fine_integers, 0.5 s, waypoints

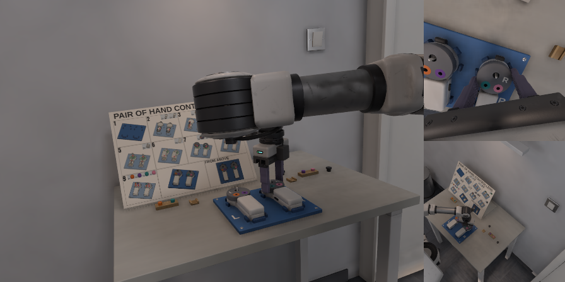R 625 126 41, 0 1 -100, 51 -86 0, 62. Base. Camera -54 492 361, 93 -28 -23, -31 -95 -9
62459,12596,4063,-30256,-8202,-96,6216,0,0,0

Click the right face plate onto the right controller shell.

62465,12605,2629,-30205,-8184,-60,5213,-12,-9,0
